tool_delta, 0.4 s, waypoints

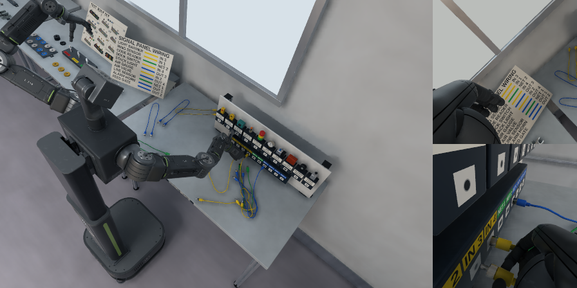R 316 1345 955, 35 83 44, 73 5 -68, 4, tips 16 26 91, 15 46 93, 6 38 52, -8 36 47, -18 35 42. L -522 803 1168, 0 100 0, -66 0 -75, 81, tips 13 10 103, 18 -89 104, 3 -90 105, -11 -90 102, -24 -88 86. Base. Camera 1390, 10 79 60, 99 -13 0

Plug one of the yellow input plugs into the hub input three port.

R506501504500500501496t500506498i501493496m500500501r499499502l500500500 L500500500500500500500 B500500500
